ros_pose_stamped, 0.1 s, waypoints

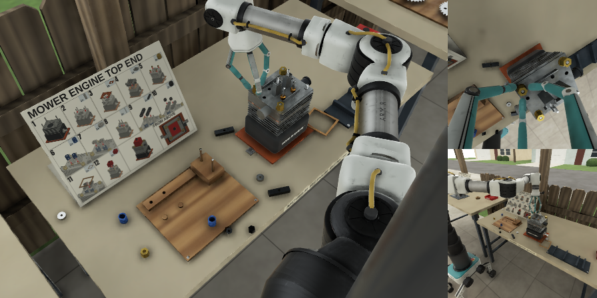R 494 -620 206, -19 -12 -97, -90 -36 22, 28, tips 0 -20 199, 18 10 199, -18 11 200. Base. Camera 8 103 1024, 40 -48 -79, -77 -64 0
pose: {position: {x: 0.4936, y: -0.6202, z: 0.2062}, orientation: {x: 0.824, y: -0.555, z: -0.045, w: 0.105}}
gripper: {position: 0.0284}
thumb: {thumb_x: 0.0000, thumb_y: -0.0203, thumb_z: 0.1993}
index: {index_x: 0.0178, index_y: 0.0102, index_z: 0.1993}
middle: {middle_x: -0.0179, middle_y: 0.0108, middle_z: 0.1998}
base: {forward: 0.0000, left: 0.0000, turn_left: 0.000}

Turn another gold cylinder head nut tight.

pose: {position: {x: 0.4933, y: -0.6205, z: 0.2097}, orientation: {x: 0.824, y: -0.555, z: -0.046, w: 0.107}}
gripper: {position: 0.0285}
thumb: {thumb_x: 0.0000, thumb_y: -0.0196, thumb_z: 0.1987}
index: {index_x: 0.0180, index_y: 0.0110, index_z: 0.1994}
middle: {middle_x: -0.0179, middle_y: 0.0111, middle_z: 0.1998}
base: {forward: 0.0000, left: 0.0002, turn_left: 0.000}
